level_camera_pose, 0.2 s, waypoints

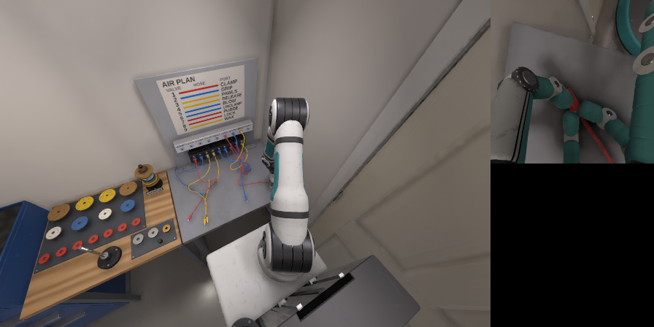R 226 873 554, 39 92 -8, -89 40 21, 14, tips 0 -13 131, 102 -33 138, 10 12 132, -11 12 132, -101 -33 139. Base. Camera 880, 0 77 64, 100 0 0
R557718388539592492411540521014t500500500i500500500m500500500r500500500l500500500 B500500500

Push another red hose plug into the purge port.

R557718388539592492411540521011i500501500m497499499r503499499l506502504
